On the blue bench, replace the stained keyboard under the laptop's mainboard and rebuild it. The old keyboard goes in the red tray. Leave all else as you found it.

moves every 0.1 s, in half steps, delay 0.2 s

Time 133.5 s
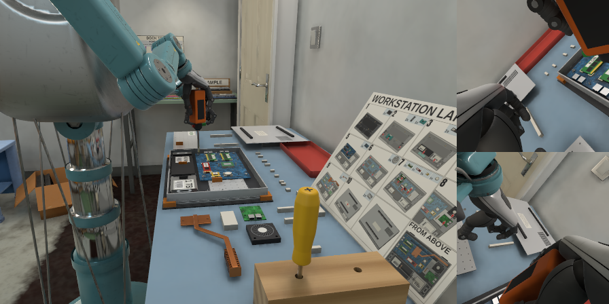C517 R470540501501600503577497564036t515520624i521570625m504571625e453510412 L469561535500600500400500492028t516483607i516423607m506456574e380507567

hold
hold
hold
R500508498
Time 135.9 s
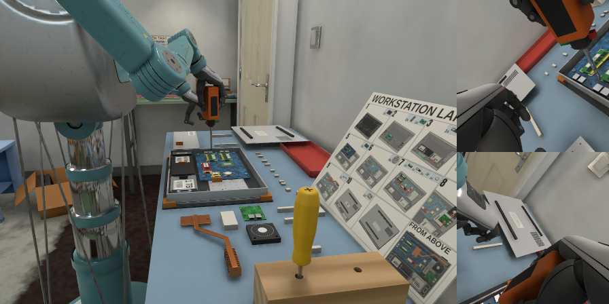C517 R484537503501600501578498562036t517520624i521571625m505570625e459505415 L469561535500600500400500492028t516483607i516423607m506456574e380507567

R548496509
R528498504
R514498501
hold
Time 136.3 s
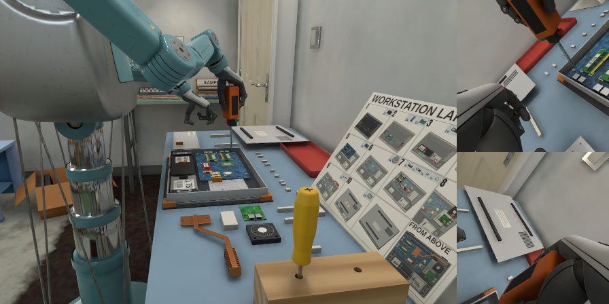C517 R499537505501600501579498561036t515520624i521571625m505571625e463500419 L469561535500600500400500492028t516483607i516423607m506456574e380507567

hold
hold
R498504500
R498512500
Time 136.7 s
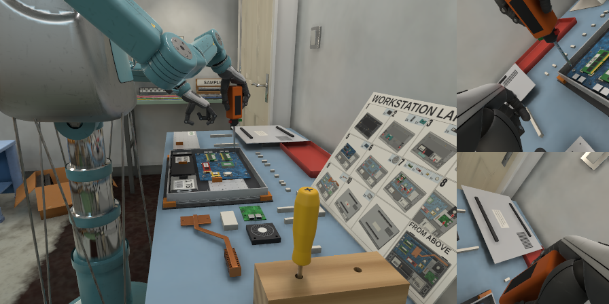C517 R501537506502600501579498561036t515520624i521571625m505571625e464500419 L469561535500600500400500492028t516483607i516423607m506456574e380507567

R500514500
R500512500
R498514500
R498516500500502502500
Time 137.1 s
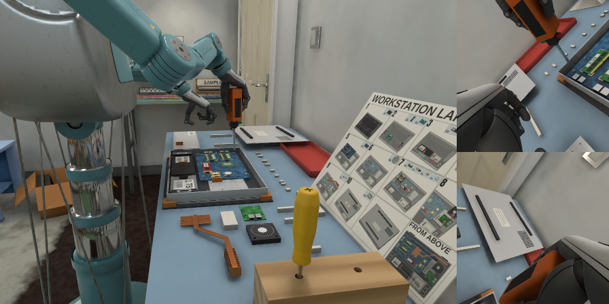C517 R501539506502600501579498561036t515520624i521571625m505571625e463500419 L469561535500600500400500492028t516483607i516423607m506456574e380507567

R500516498500502502500
hold
hold
hold
